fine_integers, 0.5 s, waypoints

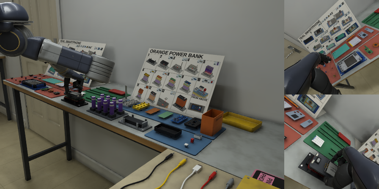R 375 -97 48, 0 0 -100, 100 0 0, 27, tips 15 18 124, 15 75 126, 6 45 62, -10 43 56, -22 41 51. L 268 393 236, 0 0 -100, -100 0 0, 96, tips 15 12 123, 21 -106 124, 4 -106 125, -13 -107 122, -28 -104 102. Base. Camera -256 -1059 385, 74 61 -29, 64 -76 3
37473,-9738,4778,22160,22212,-15,2734,1515,1802,12418,1535,7529,12551,627,4542,6239,-995,4296,5583,-2178,4148,5084,26775,39267,23601,22192,-22194,3,9600,1503,1200,12308,2110,-10567,12423,399,-10620,12530,-1255,-10690,12155,-2815,-10437,10222,0,0,0

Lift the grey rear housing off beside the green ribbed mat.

49581,-13407,5581,22174,22200,-15,1219,1592,3532,12120,1701,5726,12238,631,4470,6316,-1007,4323,5564,-2129,4110,5117,26758,39264,23610,22196,-22207,4,9600,1503,1200,12308,2110,-10567,12423,399,-10620,12530,-1255,-10690,12155,-2815,-10437,10222,0,-22,-1
